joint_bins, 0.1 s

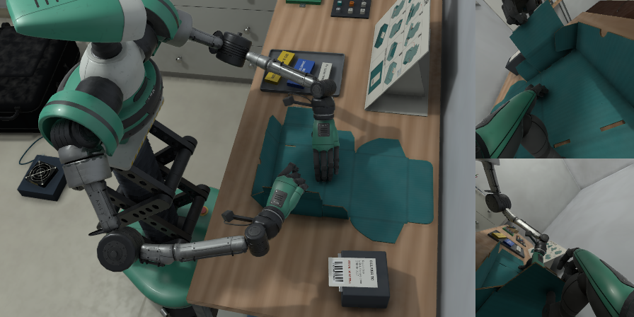R joints 38 41 -32 85 129 -57 -84, 534 -96 132, 21 70 -68, 11 68 73, 29, tips 17 17 107, 16 77 108, 6 44 73, -10 40 65, -21 39 59. L joints 50 25 -41 70 74 -71 -55, 563 98 -3, 0 -2 -100, -24 97 -2, 96, tips 15 37 105, 21 -129 107, 4 -131 108, -13 -131 104, -31 -125 83. Torso joints 250. Base. Camera 744 -860 1290, -26 56 -79, 95 29 -11

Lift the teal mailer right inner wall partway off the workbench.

128 128 128 128 128 128 128 69 128 128 128 128 128 128 128 127 129 128 128 128 128 128 128 128 128 128 128 128 128 128 255 128 128 128 128 128 128 128 128 128 128 128 128 128 128 128 128 128 128 128
